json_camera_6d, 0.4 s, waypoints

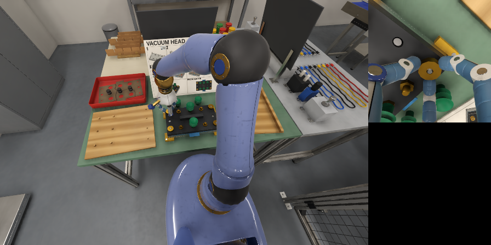R -79 -61 720, 0 53 85, -31 -81 50, 26, tips 0 -22 147, 19 11 147, -17 10 147. Base. Head -9 57. Camera 635, 0 -54 -84
{"arm": {"position": [-0.079, -0.061, 0.720], "rotation": [-0.952, 0.257, -0.164, -0.305, -0.809, 0.503], "gripper": 0.026, "thumb": [0.000, -0.022, 0.147], "index": [0.019, 0.011, 0.147], "middle": [-0.017, 0.010, 0.147]}, "base": [0.000, 0.000, 0.000], "head": [-0.150, 1.001]}

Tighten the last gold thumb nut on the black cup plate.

{"arm": {"position": [-0.078, -0.061, 0.721], "rotation": [-0.979, 0.172, -0.109, -0.204, -0.831, 0.518], "gripper": 0.006, "thumb": [0.000, 0.009, 0.129], "index": [-0.016, -0.010, 0.120], "middle": [0.017, -0.009, 0.120]}, "base": [0.000, 0.000, 0.000], "head": [-0.149, 0.999]}
